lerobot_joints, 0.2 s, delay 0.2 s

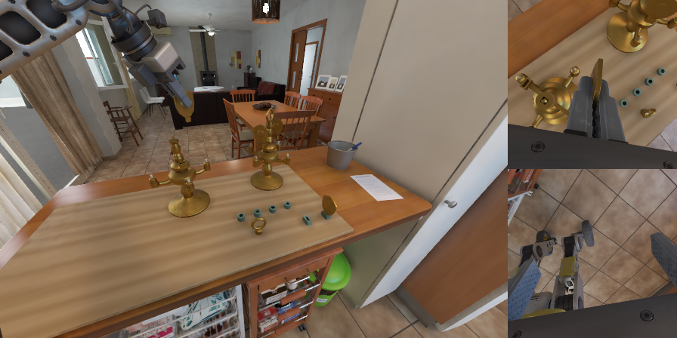R joints 121 72 -96 119 -70 105 -130, 340 -300 217, 0 0 -100, 0 -100 0, 110. L joints 134 67 -98 97 -81 88 21, 478 345 356, 56 -10 -82, -17 -99 0, 3. Torso joints 473. Base. Head 20 31. Camera 124 32 429, 80 30 -52, 35 -94 0
{"right_j1.pos": 121.0, "right_j2.pos": 71.8, "right_j3.pos": -96.2, "right_j4.pos": 119.2, "right_j5.pos": -69.8, "right_j6.pos": 105.3, "right_j7.pos": -130.3, "right_grip.pos": 100, "left_j1.pos": 134.2, "left_j2.pos": 67.3, "left_j3.pos": -98.3, "left_j4.pos": 96.9, "left_j5.pos": -81.2, "left_j6.pos": 87.6, "left_j7.pos": 21.4, "left_grip.pos": 3, "t1.pos": 473.4, "forward.pos": 0.0, "left.pos": 0.0, "turn_left.pos": 0.0, "pan.pos": 20.5, "tilt.pos": 31.3}

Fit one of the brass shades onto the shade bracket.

{"right_j1.pos": 121.0, "right_j2.pos": 71.8, "right_j3.pos": -96.2, "right_j4.pos": 119.2, "right_j5.pos": -69.8, "right_j6.pos": 105.4, "right_j7.pos": -130.3, "right_grip.pos": 100, "left_j1.pos": 129.7, "left_j2.pos": 76.3, "left_j3.pos": -95.9, "left_j4.pos": 87.2, "left_j5.pos": -74.1, "left_j6.pos": 88.7, "left_j7.pos": -10.5, "left_grip.pos": 0, "t1.pos": 473.3, "forward.pos": 0.0, "left.pos": 0.0, "turn_left.pos": 0.0, "pan.pos": 20.4, "tilt.pos": 31.3}
